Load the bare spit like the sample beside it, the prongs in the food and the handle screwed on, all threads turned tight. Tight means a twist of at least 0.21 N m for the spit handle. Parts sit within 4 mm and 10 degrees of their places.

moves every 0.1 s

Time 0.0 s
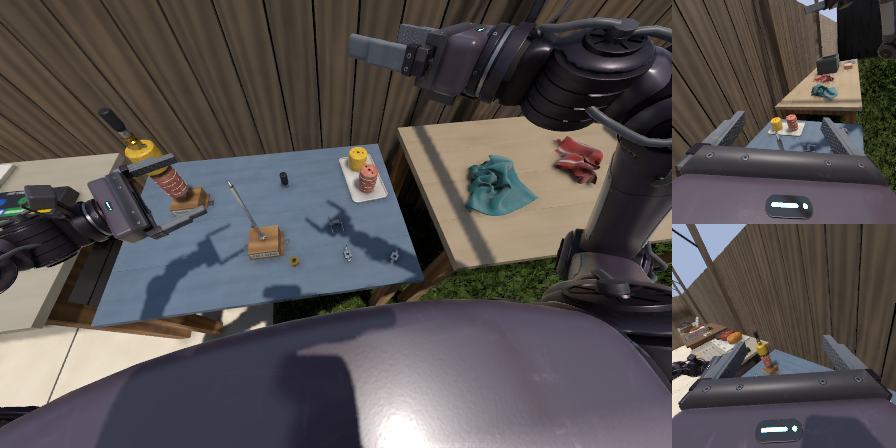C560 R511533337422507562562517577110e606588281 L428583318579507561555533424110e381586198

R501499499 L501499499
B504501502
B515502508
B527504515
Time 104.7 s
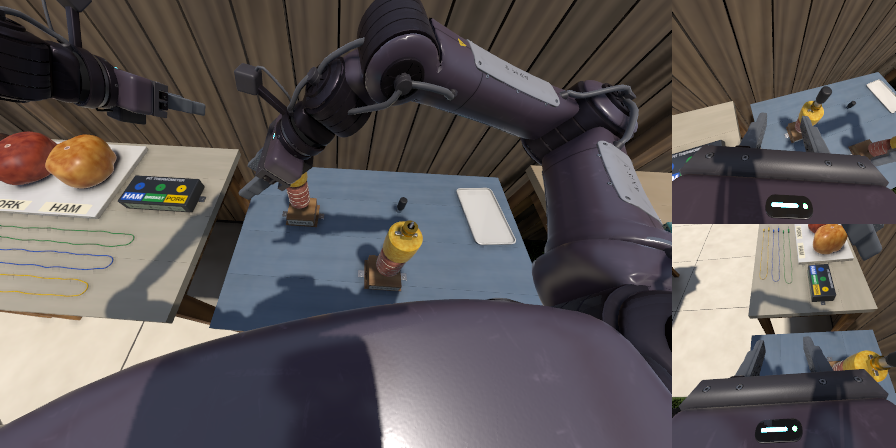C560 R459578315427569502503500600055e582551315 L428566351533565568590500456049e373547244

hold
hold
hold
R500499499
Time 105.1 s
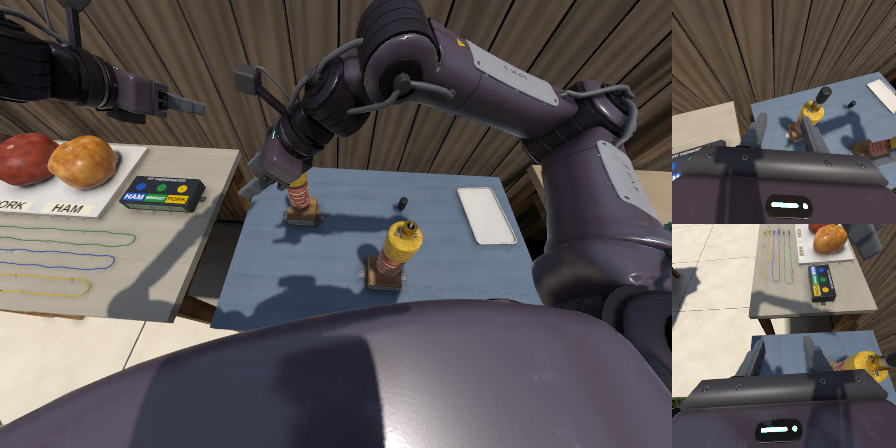C560 R458578315427568502503500600055e579551315 L427565351533565568590500456049e370547244

hold
hold
hold
hold
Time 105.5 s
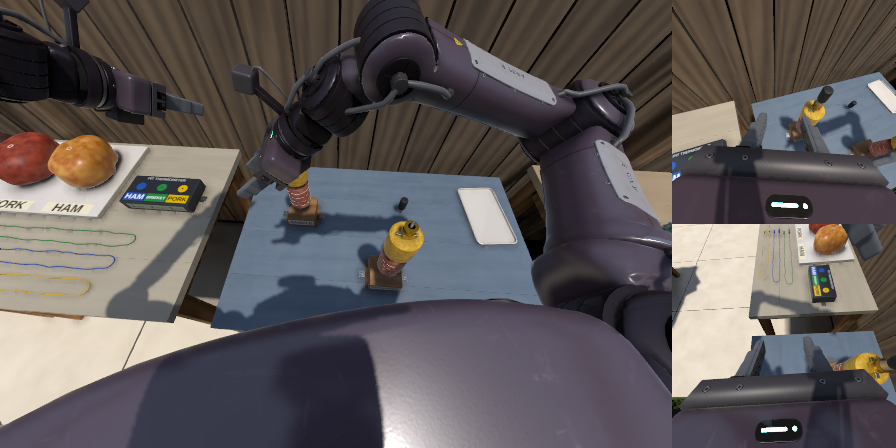C560 R458578315427569502502500600055e580551315 L427566351533565568590500456049e371548244

L503499499
hold
R507505502500500499500 L501499499
R521520511500500496500
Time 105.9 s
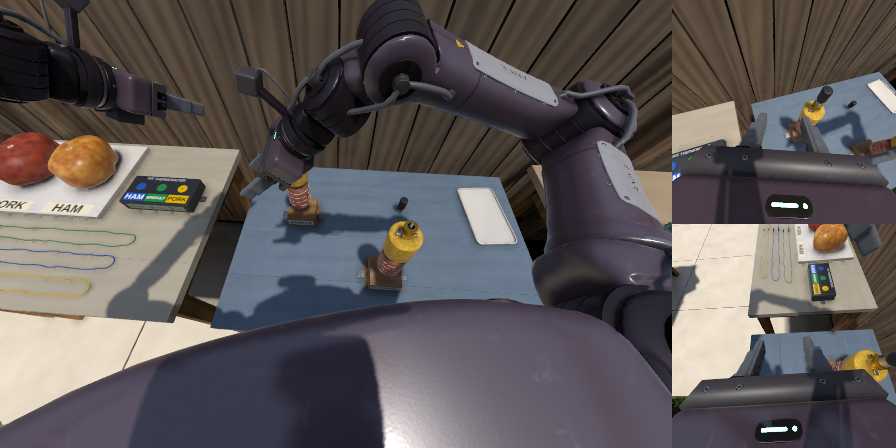C560 R460580316428570502502500600055e580551315 L427566351533565568590500456049e371547244

R534532518500500494500
R539536521500500494500
R540536521500500493500
R539536521500500493500
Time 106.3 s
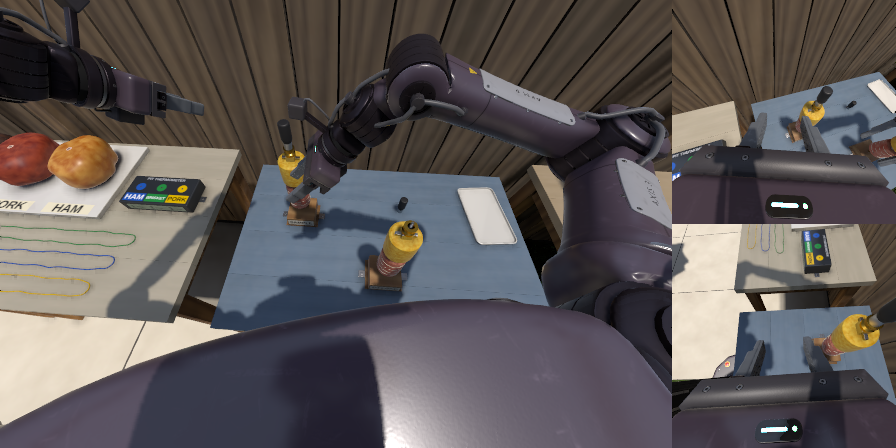C560 R476596325436577502502500600055e591556309 L427566351533565568590500456049e370548244

R537536521500500493500
R537536520500500493500
R538536520500500493500
R539536521500500493500
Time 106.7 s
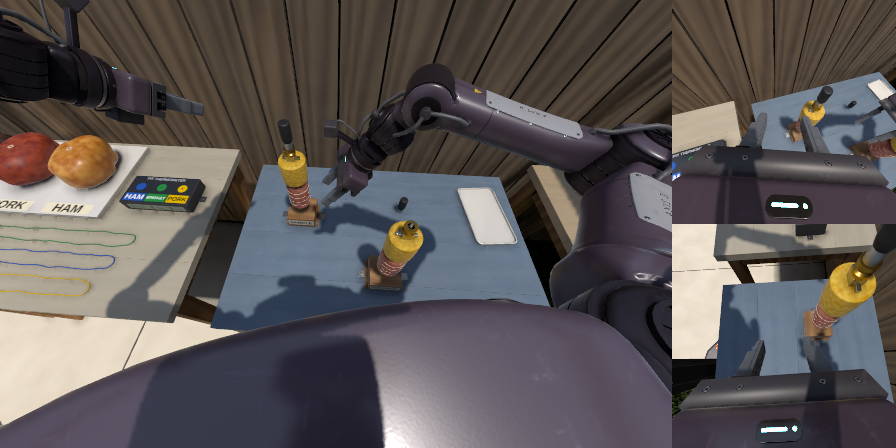C560 R493613335444583501502500600055e599559304 L427566351533565568590500456049e370548244

R539535521500500492500
R539533521500500492500
R539533521500500491500
R541532521500500490500
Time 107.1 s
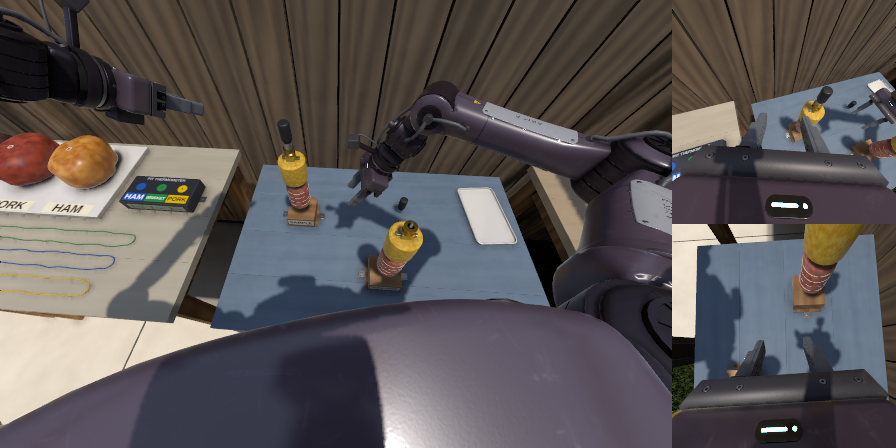C560 R510628345455589501502500600055e601560301 L427566351533565568590500456049e370548244

R542531521500500489500
R543530521500500489500e494498506
R543529521500500489500
R543528522500500488500
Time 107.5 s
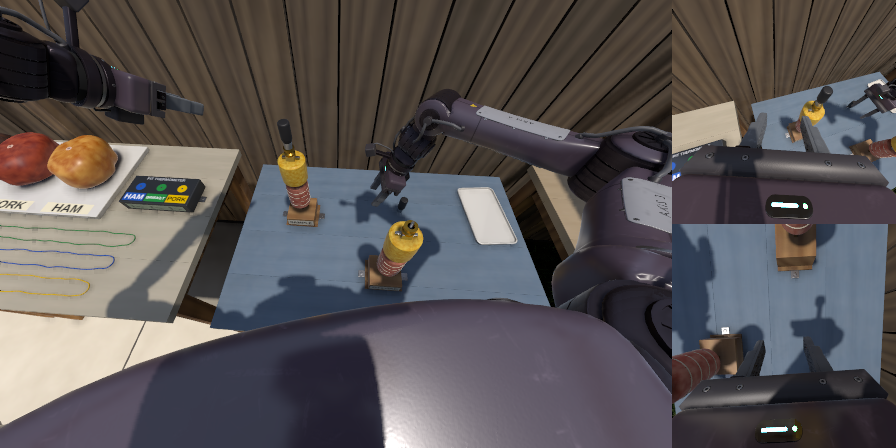C560 R529642355471596500502500600055e600560302 L427565351533565568590500456049e370547244

R543529522500500488500
R544529522500500488500
R544529521500500488500
R544528521501500488500
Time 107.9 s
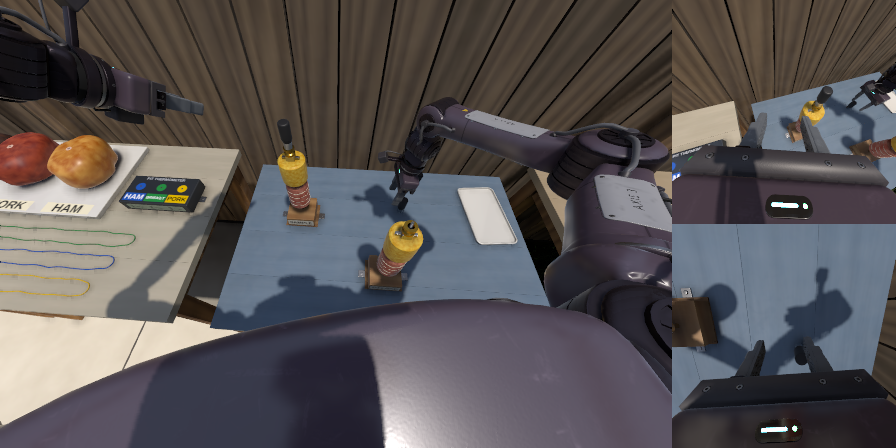C560 R548655365488599500501501600055e595561306 L427565351533565568590500456049e370547244

R540525519501500489500
R530519514500500492500
R519512509500500495500
R509506504501500497500
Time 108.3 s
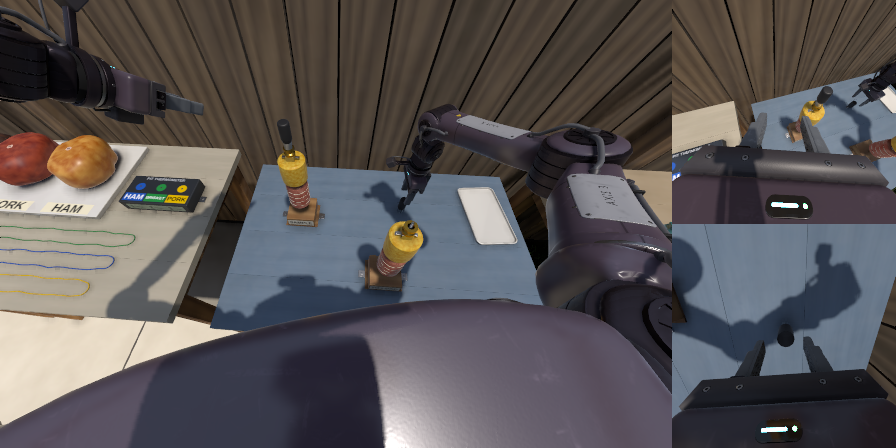C560 R560663371499600500501500600055e588564309 L427565351533565568590500456049e370547243

R503501501
hold
hold
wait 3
R499499499
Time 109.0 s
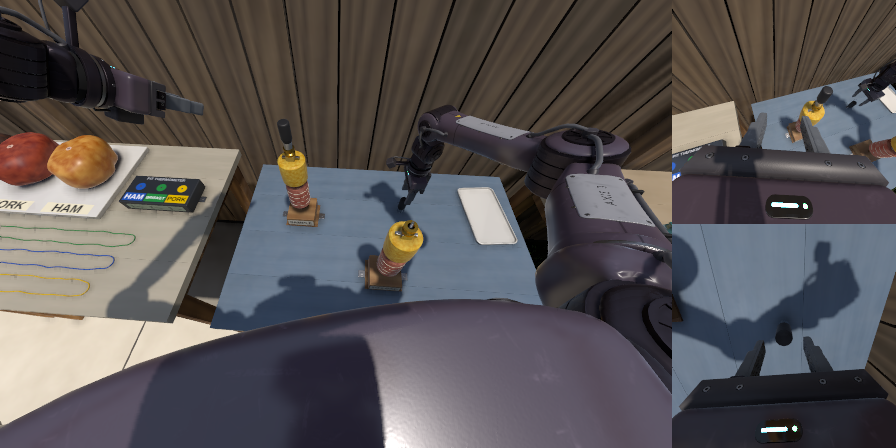C560 R560663372500600500501500600055e588564309 L427565351533565568590500456049e370547243

hold
hold
hold
R500513498
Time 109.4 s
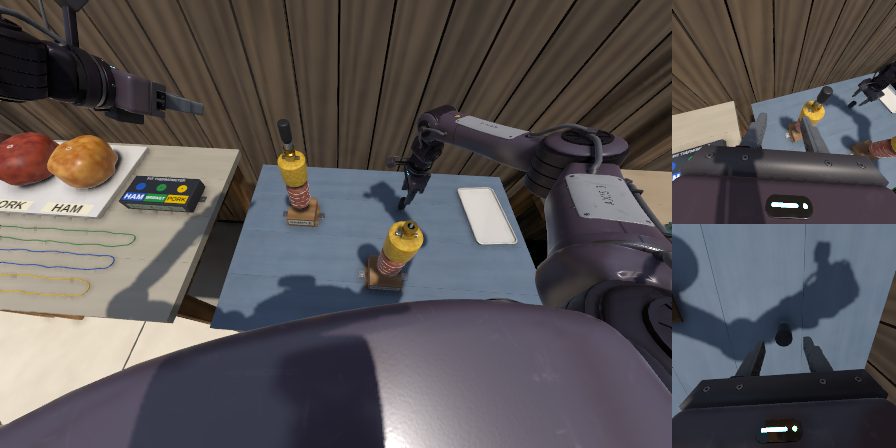C560 R560664372499600500501500600055e588564309 L427565351533565568590500456049e370547243

R501526498
R501528498
R500523499500501500493
R501518499
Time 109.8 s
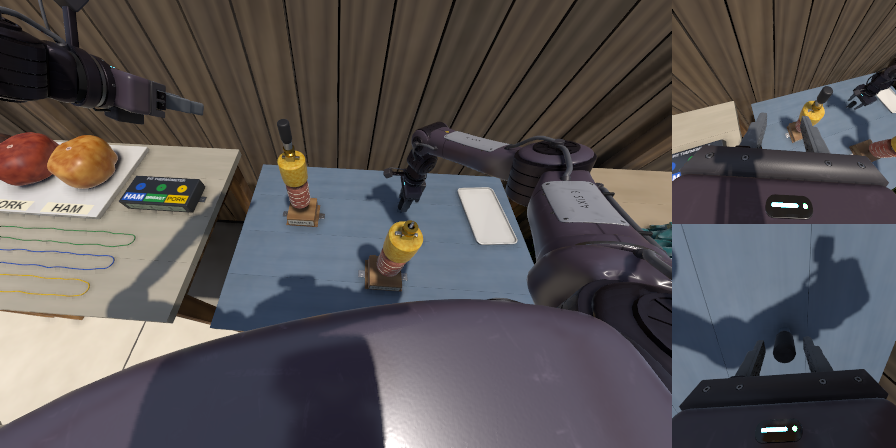C560 R560675372500600500502500600055e583570310 L427565351533565568590500456049e370547243

R500512499
R500506498 L500499498
hold
hold
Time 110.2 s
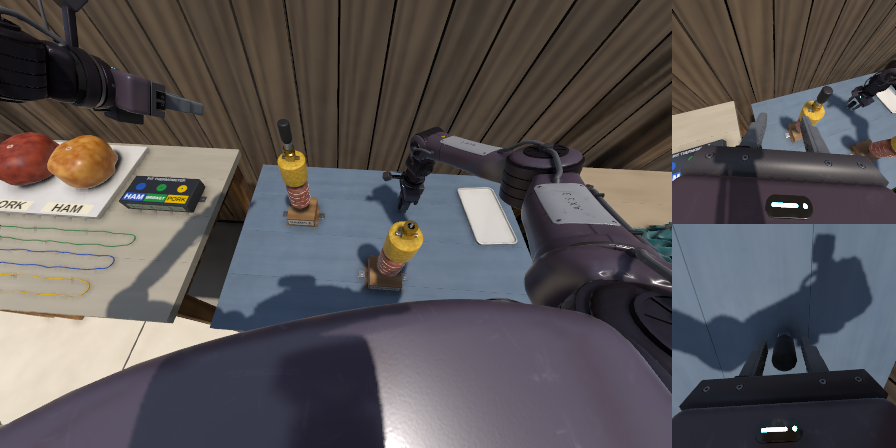C560 R560678372500600500502500600048e582572310 L427565351533565568590500456049e370547243

R501499498500500500460
R501499499500500500460
R500499499500500500467
hold
hold
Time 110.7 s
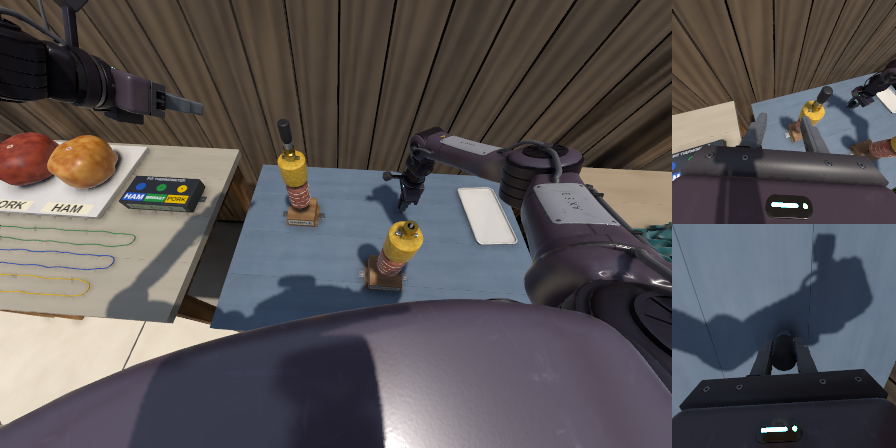C560 R560678372500600500502500600029e582572310 L427565351533565568590500456049e370547243

hold
R500480498
R500461496500499500500
R501452491500497500500
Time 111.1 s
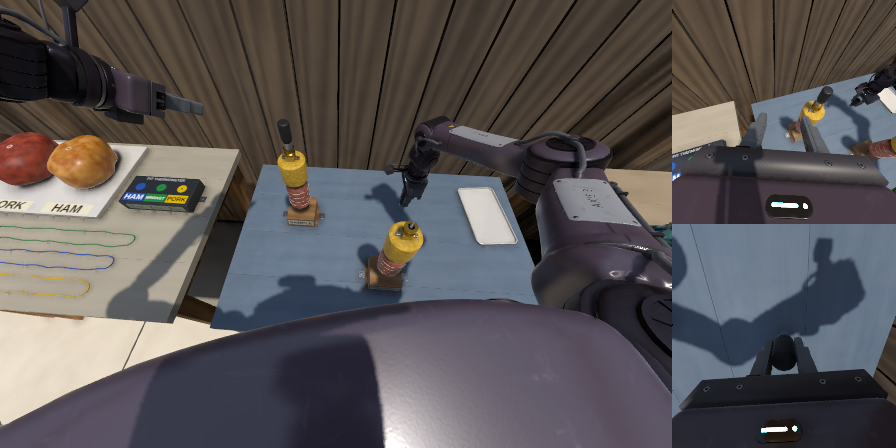C560 R560668371500600500501500600029e586567309 L427565351533565568590500456049e370547243

R500452483500495500500
R500453477500492500500
R500453473499490500500e522470488
R500453470499490500500e520464488
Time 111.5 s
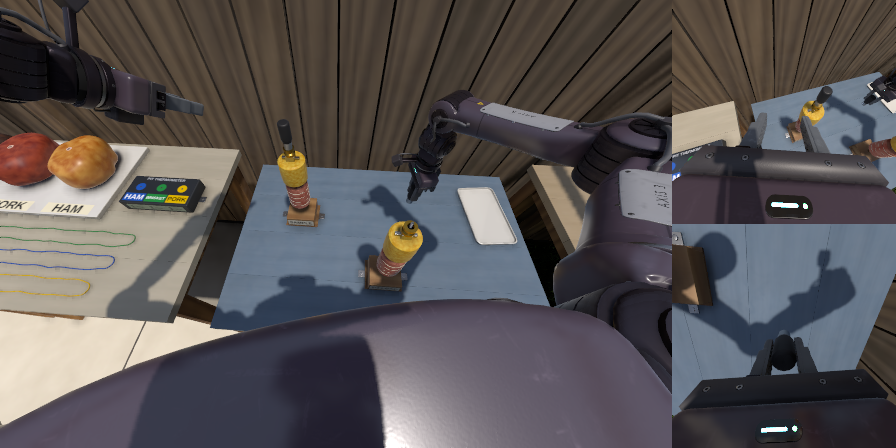C560 R560647361500600500488500599029e598556304 L427566351533565568590500456049e370548243

R500453469499490500500e518465485
R500454469499490500500e516467484
R499454470500490500500e512467484
R500454469499490500500e510469483
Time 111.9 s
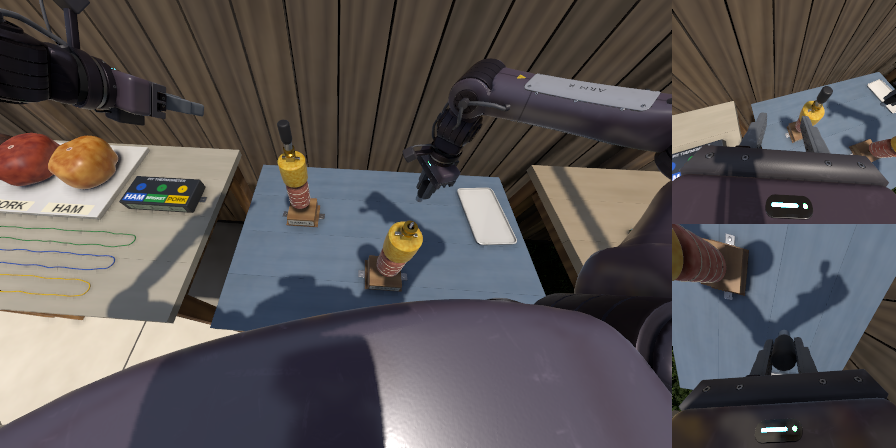C560 R560627348500600501473499596029e607541295 L427566351533565568590500456049e370547243

R500453469499490500500e509470481
R500454471499490500500e508473481
R500456472499491499500e506475482
R499457471499490499500e502470481
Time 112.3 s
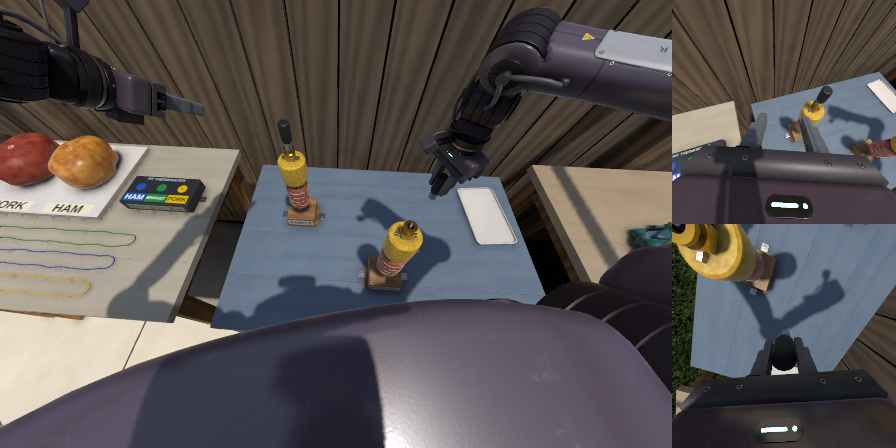C560 R560607335500600500459500591029e612530286 L427566351533565568590500456049e370548244

R497455470500489500500e500464476
R491457470500487500500e496464478
R484461470499484500500e492468483
R475467470499481500500e489472490
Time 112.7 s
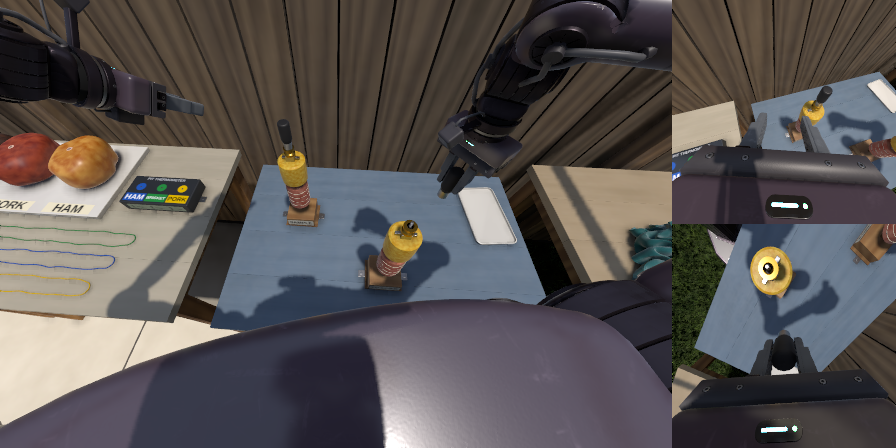C560 R555590323500600500440500580029e612516276 L427566351533565568590500456049e370547244

R468472471499479500500e486475497
R469482475499480500500e486481502
R474494480499484500500e488487504
R484504488500490501500
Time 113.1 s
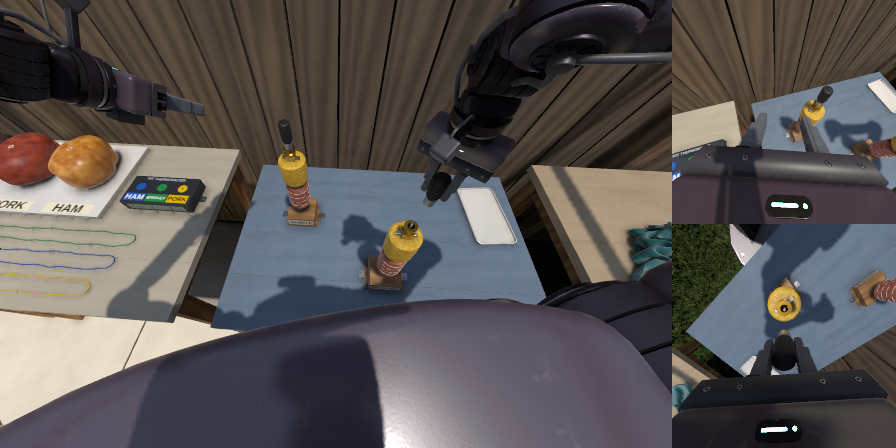C560 R543584313501600500421501561029e607508275 L427566351533565568590500456049e370548244

R494510495500496501500
R500509498
R501504499
R500501499
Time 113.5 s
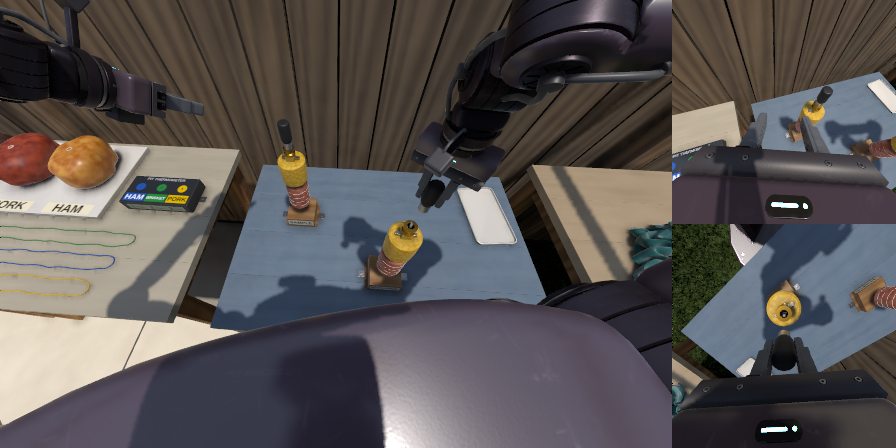C560 R542588312500600500420500560029e607509276 L427566351533565568590500456049e370548244

hold
hold
hold
hold
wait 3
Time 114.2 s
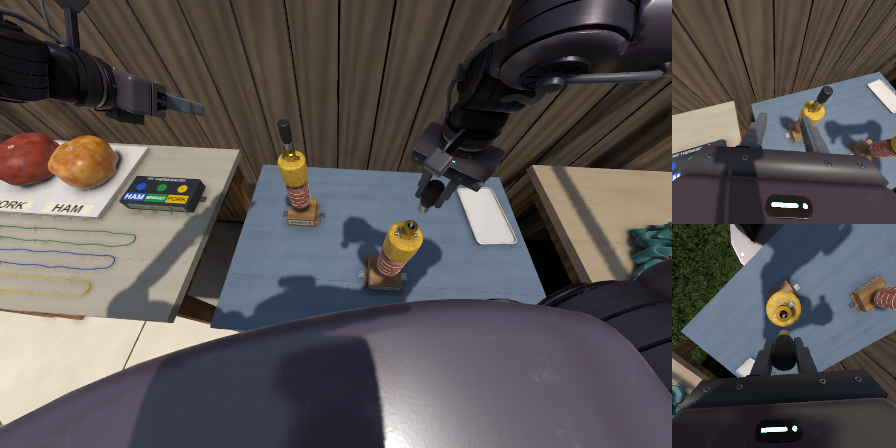C560 R542588312500600500420500560029e607509276 L427566351533565568590500456049e370548244

R497499495
R495500492
R493501490
R492501489
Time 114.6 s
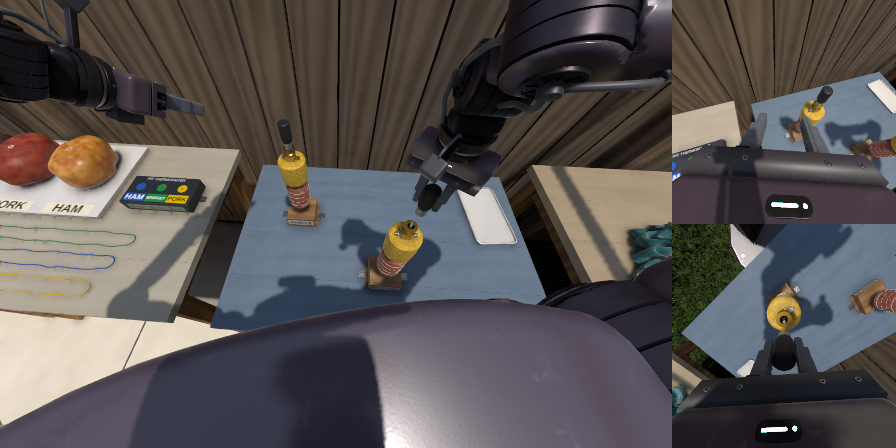C560 R540588310500600500420500560029e606508277 L427566351533565568590500456049e370548244

R493502490
R495503493
R497503496
R499503497
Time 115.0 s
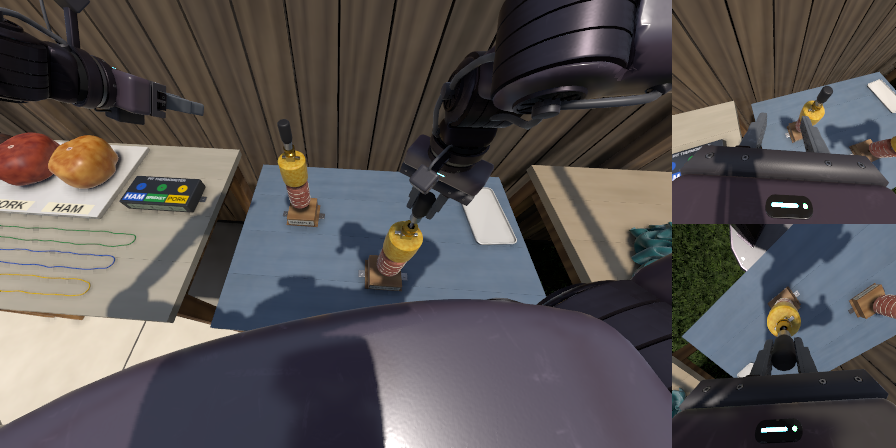C560 R537590307500600500420500560029e605508278 L427566351533565568590500456049e370548244

R500503498
R501503499
R501503499
R500502498
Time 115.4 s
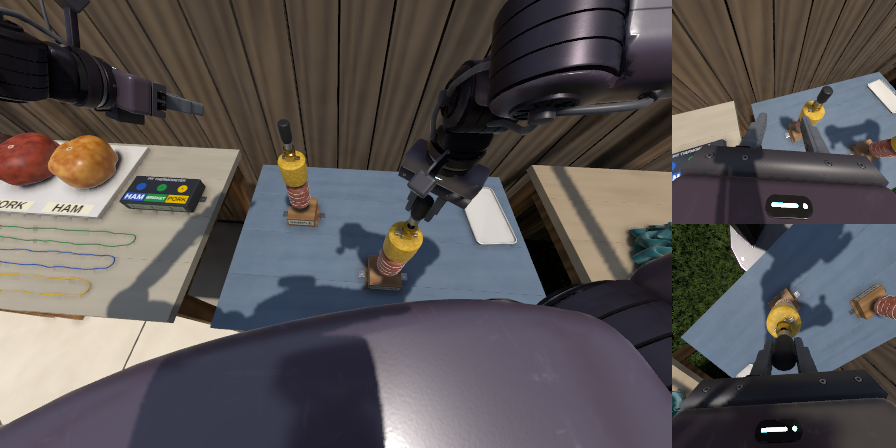C560 R537591307500600500420500560029e606508278 L427566351533565568590500456049e370548244

R500502498
R501503499
hold
hold
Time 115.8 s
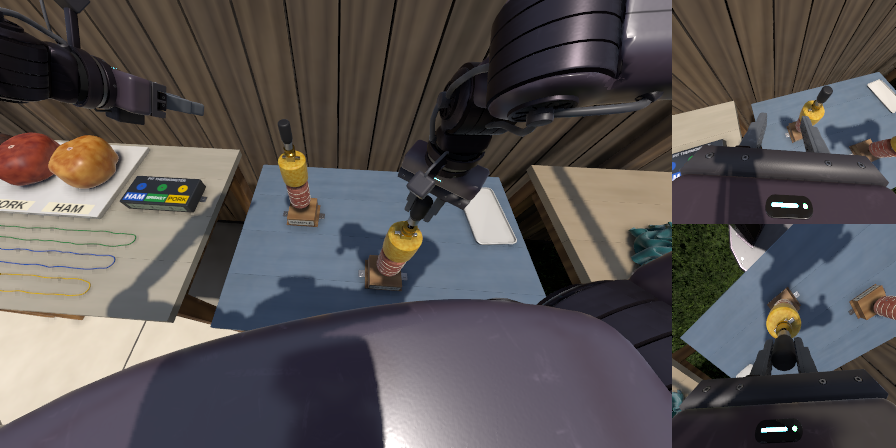C560 R537592307500600500420500560029e606509279 L427566351533565568590500456049e370548244

hold
R502498499
R502493500
R506490506
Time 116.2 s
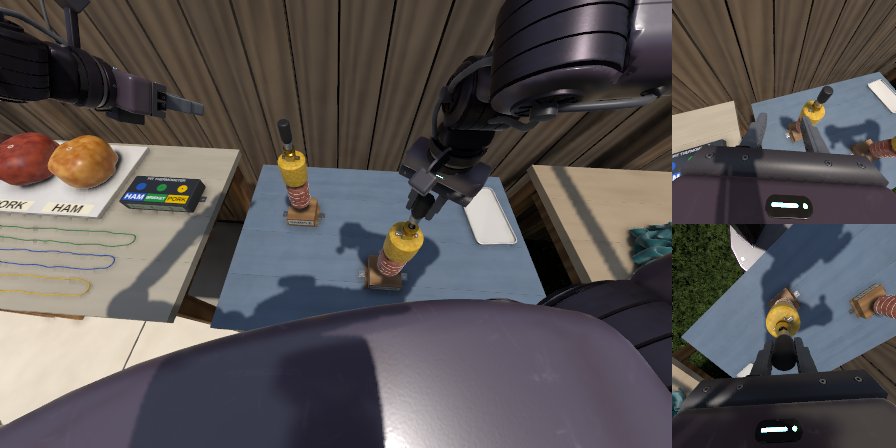C560 R538590307500600500420500560029e606508278 L427566351533565568590500456049e370548244

R511492511e500498497
R511495512
R508496509
R505498505
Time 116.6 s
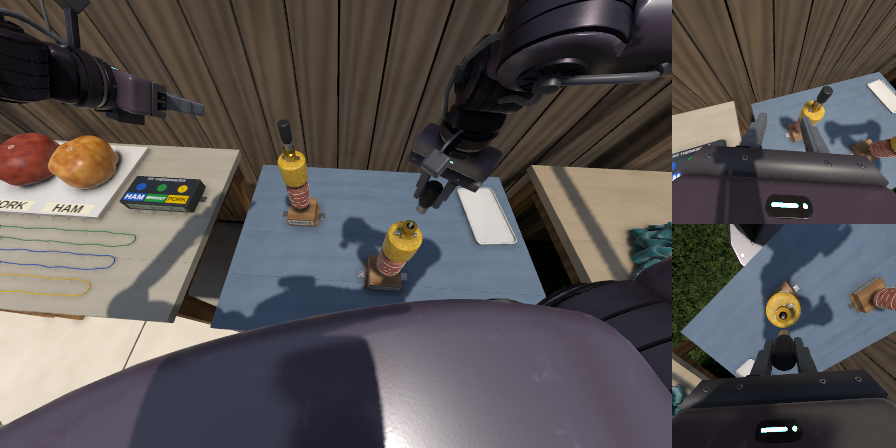C560 R541588312500600500420500560029e607509277 L427566351533565568590500456049e370548244

R502499501
hold
hold
R501499499
hold
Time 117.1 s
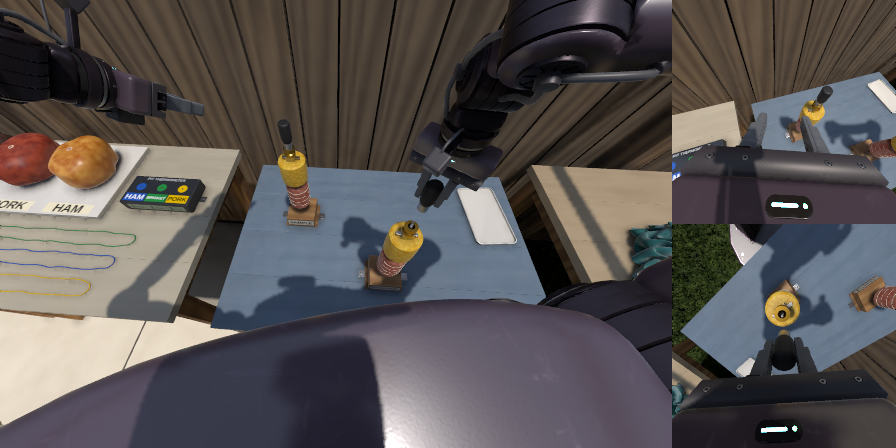C560 R542588313500600500420500560029e607509277 L427566351533565568590500456049e370548244

hold
R500499499
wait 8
R498500495
R495500491
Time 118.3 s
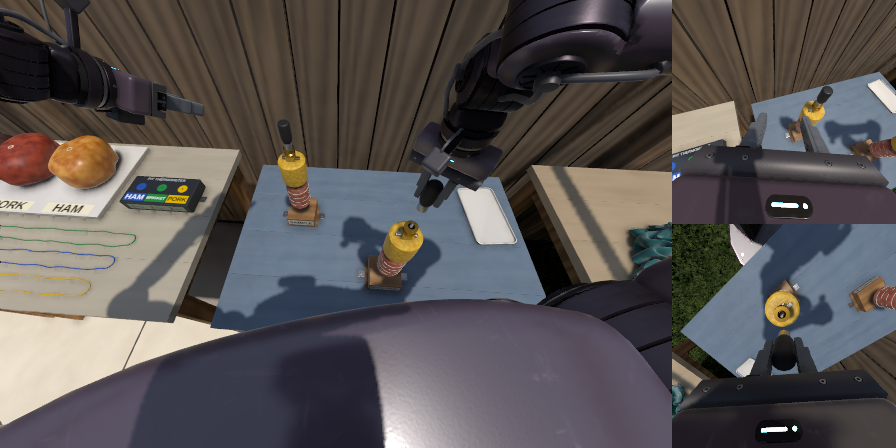C560 R541588312500600500420500560029e607509277 L427566351533565568590500456049e370548244

R493500488
R493501487
R494503490
R496503492
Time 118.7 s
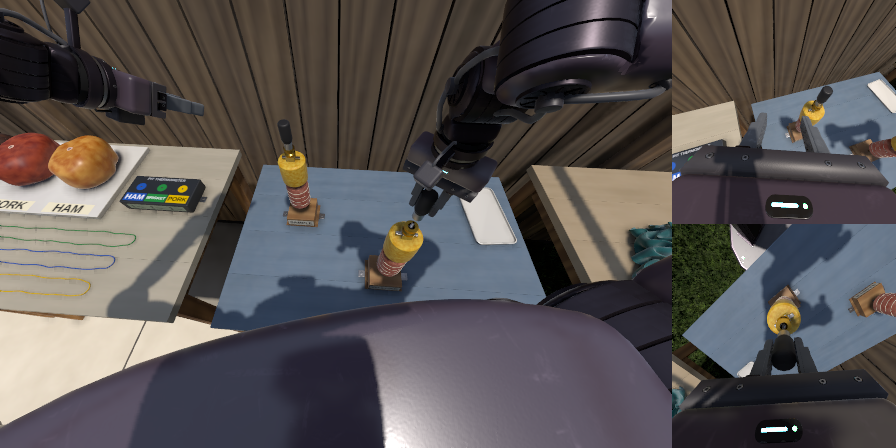C560 R538589308500600500420500560029e606508277 L427566351533565568590500456049e370548244

R498503495
R499503497
R500503498
R500503498
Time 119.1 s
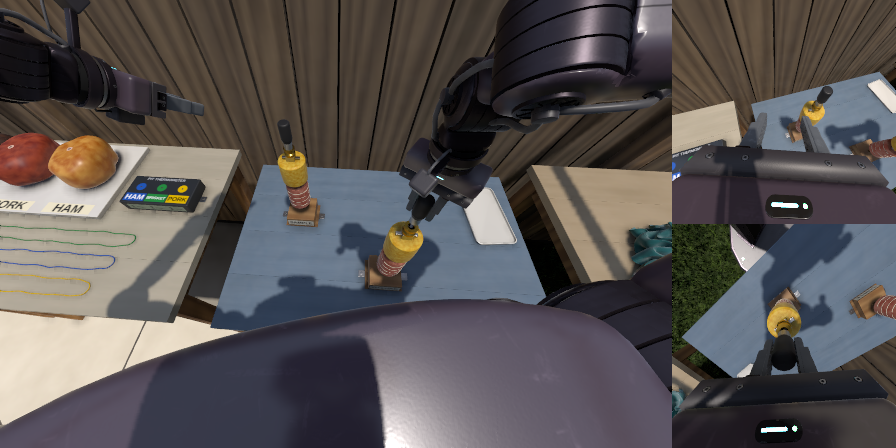C560 R538591306500600500420500560029e606508278 L427566351533565568590500456049e370548244

R500503499
R501502499
R501502499
R501503499
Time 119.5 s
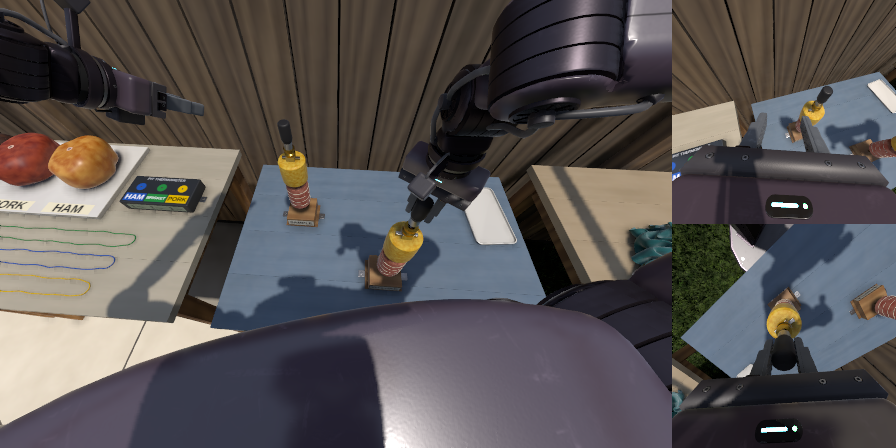C560 R537592306500600500420500560029e606509278 L427566351533565568590500456049e370548244

hold
hold
hold
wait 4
R501503498
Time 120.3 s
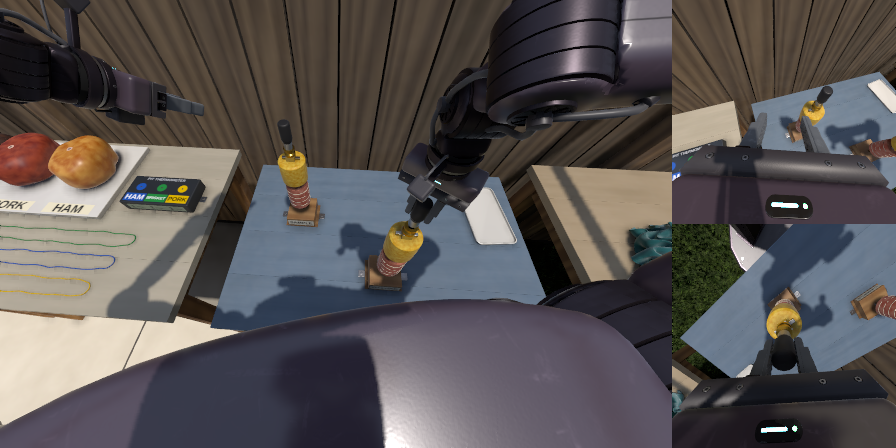C560 R538593306500600500420500560029e606509279 L427566351533565568590500456049e370548244

R501505498
R501505499e500506507
R501504499500503500500e500507507
R501502499500522500500
